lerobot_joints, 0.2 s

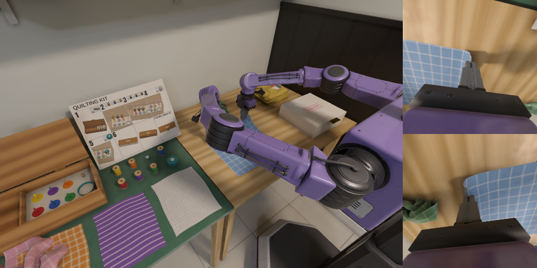R joints 93 -4 67 41 -42 -92 -21, 621 2 61, 0 1 -100, -100 0 0, 2. L joints 98 32 66 68 -49 -89 -32, 619 227 60, 0 -1 -100, 100 1 0, 2. Torso joints 690. Base. Camera 11 646 717, 63 -39 -67, -54 -84 -2
{"right_j1.pos": 93.3, "right_j2.pos": -4.2, "right_j3.pos": 67.0, "right_j4.pos": 40.7, "right_j5.pos": -42.1, "right_j6.pos": -92.4, "right_j7.pos": -20.7, "right_grip.pos": 2, "left_j1.pos": 98.2, "left_j2.pos": 31.9, "left_j3.pos": 65.7, "left_j4.pos": 67.6, "left_j5.pos": -49.3, "left_j6.pos": -88.6, "left_j7.pos": -31.5, "left_grip.pos": 2, "t1.pos": 690.2, "forward.pos": 0.0, "left.pos": 0.0, "turn_left.pos": 0.0}

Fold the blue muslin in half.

{"right_j1.pos": 98.6, "right_j2.pos": 2.2, "right_j3.pos": 67.2, "right_j4.pos": 55.8, "right_j5.pos": -42.9, "right_j6.pos": -91.3, "right_j7.pos": -13.5, "right_grip.pos": 3, "left_j1.pos": 102.4, "left_j2.pos": 37.2, "left_j3.pos": 65.5, "left_j4.pos": 77.8, "left_j5.pos": -49.9, "left_j6.pos": -90.2, "left_j7.pos": -26.2, "left_grip.pos": 3, "t1.pos": 689.8, "forward.pos": 0.1, "left.pos": 0.0, "turn_left.pos": 0.0}
